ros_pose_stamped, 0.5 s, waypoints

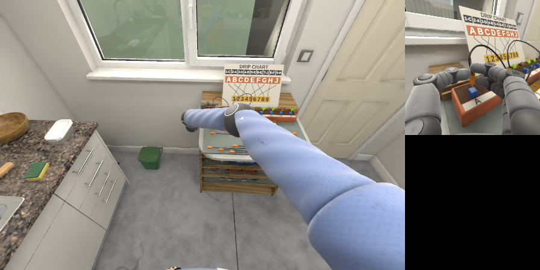R 1125 -59 970, 85 -53 -2, -53 -85 -3, 2, tips 0 -15 159, 15 5 160, -15 15 161. Base. Camera 140 0 1712, 68 1 -73, 2 -100 0
pose: {position: {x: 1.1253, y: -0.0592, z: 0.9695}, orientation: {x: 0.684, y: -0.208, z: 0.675, w: 0.185}}
gripper: {position: 0.0021}
thumb: {thumb_x: 0.0000, thumb_y: -0.0147, thumb_z: 0.1586}
index: {index_x: 0.0152, index_y: 0.0047, index_z: 0.1597}
middle: {middle_x: -0.0152, middle_y: 0.0150, middle_z: 0.1606}
base: {forward: 0.0000, left: 0.0000, turn_left: 0.000}

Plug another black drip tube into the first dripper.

pose: {position: {x: 1.1253, y: -0.0604, z: 0.9690}, orientation: {x: 0.687, y: -0.211, z: 0.671, w: 0.182}}
gripper: {position: 0.0000}
thumb: {thumb_x: 0.0000, thumb_y: -0.0050, thumb_z: 0.1534}
index: {index_x: 0.0152, index_y: -0.0021, index_z: 0.1557}
middle: {middle_x: -0.0152, middle_y: 0.0066, middle_z: 0.1569}
base: {forward: -0.0001, left: -0.0001, turn_left: 0.000}
